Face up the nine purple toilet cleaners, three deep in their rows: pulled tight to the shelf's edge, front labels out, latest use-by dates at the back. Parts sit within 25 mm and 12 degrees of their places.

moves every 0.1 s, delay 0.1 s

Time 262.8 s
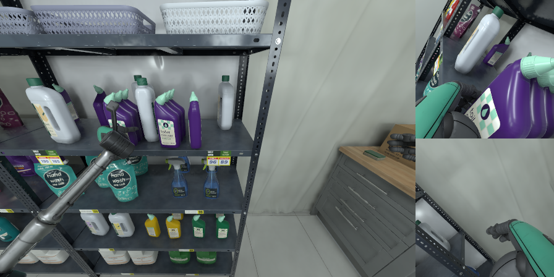C527 R599538310422526557559500581096t516482620i521610622m504611623r488612619l472609599e597601229 L414555379501526597600500499084t516504625i521405626m504404625r487404622l472405607e400586271

L500495490499500500500t499505499i500496501m500492500r500493500l500493497
L500489482497500500500t500513494i500486496m500486498r500487498l500488494e492495496
L500484476493501500500t500515494m500487497r500487497l500487493e490491498
L497481473489502500500t500509496l500492495e489489499
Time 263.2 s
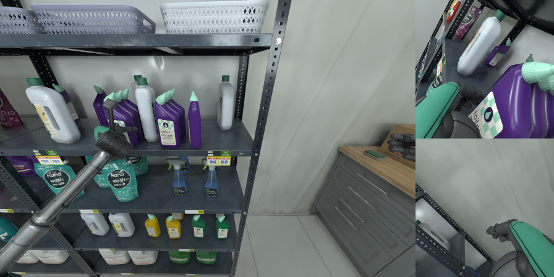C527 R599538310422526557559500581096t516482620i521610622m504611623r488612619l472609599e597601229 L414553375501528596600500499096t515510624i521399625m504396625r487397622l472400605e398585269

L489477470489506500500t500502499
L479475466491509501500l499496497
L471477465496511500500l499496498
L467480465502512499500
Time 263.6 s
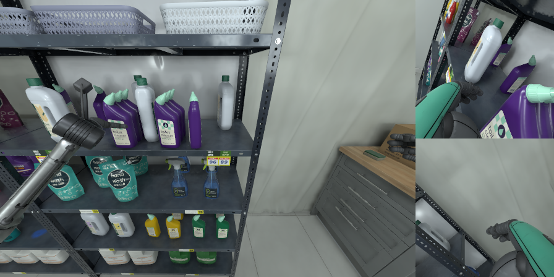C527 R599538310422526557559500581096t516482620i521610622m504611623r488612619l472609599e596601228 L410545362508541591600500491096t515518620i521390622m504388623r487389619l473394601e391580265

L465484465507512499500t500500499
L463488465510512498500
L462493463510511497500t500499500
L464497461509510497500
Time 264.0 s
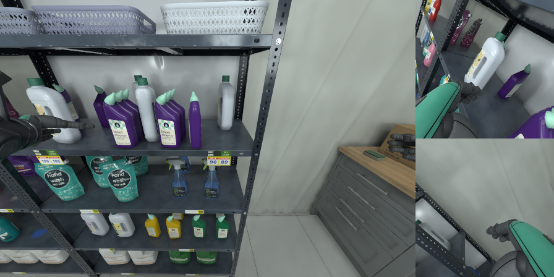C527 R599538310422526557559499581096t516482620i521610622m504611623r488612619l472609599e597601229 L396538348526534590596500473096t515517620i521390622m504388623r487389619l472391599e387585245

L471498461506508499500
L478499463503506500500
L484499469501505500500
L489500477
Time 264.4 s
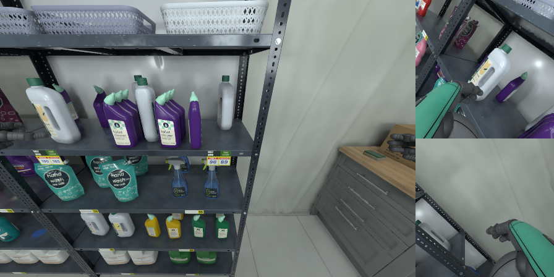C527 R599538310422526557559500581096t516482620i521610622m504611623r488612619l472609599e597601229 L384537331538525589592501461096t515517620i521390622m504388623r487389619l472391599e396597232

L495500488499501500500
L499500496
hold
hold
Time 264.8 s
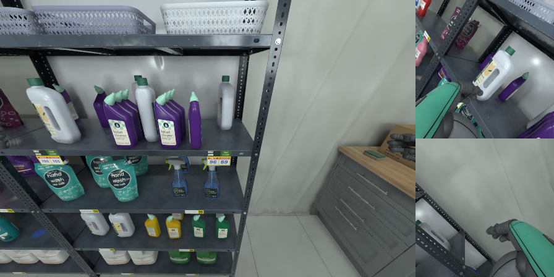C527 R599538310422526557559499581096t516482620i521610622m504611623r488612619l472609599e597601229 L381537324540526588591500458096t515517620i521390622m504388623r487389619l472391599e397598229

hold
hold
L499500501
hold
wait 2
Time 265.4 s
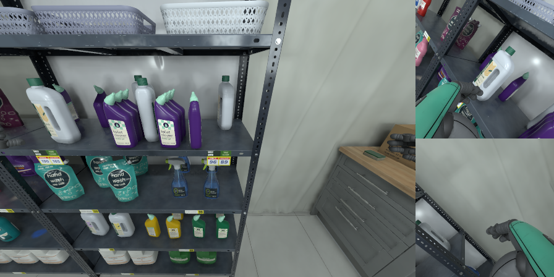C527 R599538310422526557559499581096t516482620i521610622m504611623r488612619l472609599e597601229 L381537325540526588591500458096t515517620i521390622m504388623r487389619l472391599e397598229

B501502500
B503509500
B507520500
B510530501
